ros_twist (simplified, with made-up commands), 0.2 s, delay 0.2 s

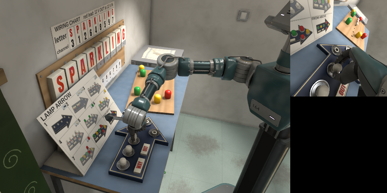R 563 -247 63, 1 0 -100, -50 -87 -1, 23, tips 15 28 124, 24 66 125, 7 67 125, -10 43 56, -22 42 51. Base. Camera 840 417 758, -37 -75 -55, -90 43 3

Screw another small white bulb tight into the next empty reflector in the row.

twist: {linear: {x: -0.004, y: 0.000, z: 0.001}, angular: {x: -0.04, y: 0.03, z: 1.94}}
gripper: {position: 0.035}
thumb: {thumb_x: 0.000, thumb_y: -0.005, thumb_z: 0.000}
index: {index_x: 0.000, index_y: 0.008, index_z: 0.000}
middle: {middle_x: 0.000, middle_y: 0.005, middle_z: 0.000}
ring: {ring_x: 0.000, ring_y: -0.006, ring_z: 0.015}
little: {little_x: 0.004, little_y: -0.013, little_z: 0.017}
cmd_vel: {linear: {x: 0.000, y: 0.000}, angular: {z: 0.00}}
